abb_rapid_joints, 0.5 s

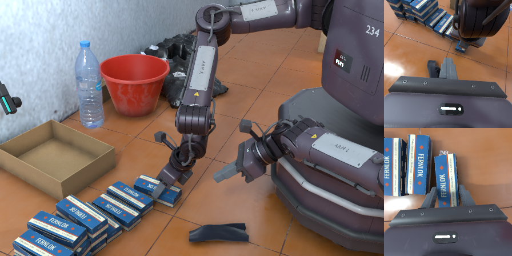R joints 81 19 -122 78 -64 -27 22, 538 -190 34, 31 -33 -89, -75 -66 -1, 51. L joints 69 33 -107 120 -17 -60 -77, 433 -43 159, 65 -37 -67, -49 -87 0, 0. Torso joints 14. Camera 814 699 798, -32 -79 -52, -93 35 4
T_ROB_R: MoveAbsJ [81.3,19.2,-121.6,78.4,-64.0,-27.3,22.0], vmax, fine, tool0;
T_ROB_R: g_MoveTo 51.4;
T_ROB_L: MoveAbsJ [69.0,33.0,-106.8,120.1,-17.1,-59.7,-76.9], vmax, fine, tool0;
T_ROB_L: g_MoveTo 0.0;
Set_torso [14.1];

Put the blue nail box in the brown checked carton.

T_ROB_R: MoveAbsJ [81.6,19.3,-121.4,78.6,-64.3,-27.2,22.0], vmax, fine, tool0;
T_ROB_R: g_MoveTo 43.8;
